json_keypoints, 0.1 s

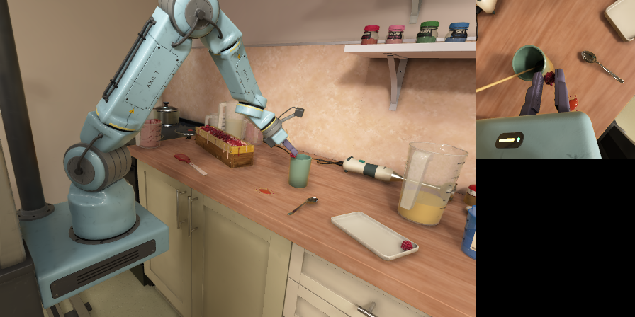R 550 -230 1044, 51 -52 -68, -71 -71 1, 20. Base. Camera -147 -660 1269, 69 66 -31, 70 -71 5
{"arm": {"points": [488.6, -167.6, 1125.8, 564.4, -216.3, 1044.1, 536.2, -244.5, 1044.5]}, "base": [0.0, 0.0, 0.000]}

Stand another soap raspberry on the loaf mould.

{"arm": {"points": [492.8, -122.9, 1130.8, 571.4, -165.9, 1049.1, 549.1, -193.0, 1049.5]}, "base": [0.0, 0.2, 0.000]}
